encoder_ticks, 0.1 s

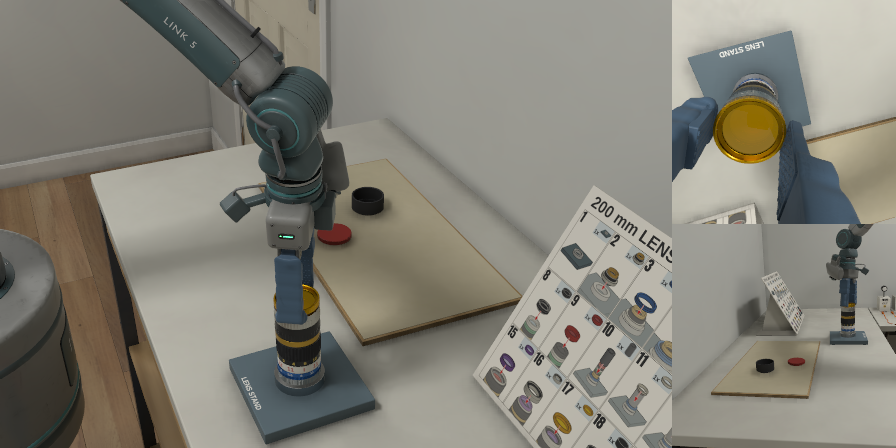R joints 36 23 109 10 50 -12, 452 -267 159, 6 11 -99, 51 85 13, 55. Torso joints 163. Base. Camera 172 -1038 757, 33 78 -53, 92 -40 0
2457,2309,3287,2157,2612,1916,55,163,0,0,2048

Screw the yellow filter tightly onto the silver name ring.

2458,2305,3295,2158,2566,2259,41,163,0,0,2048
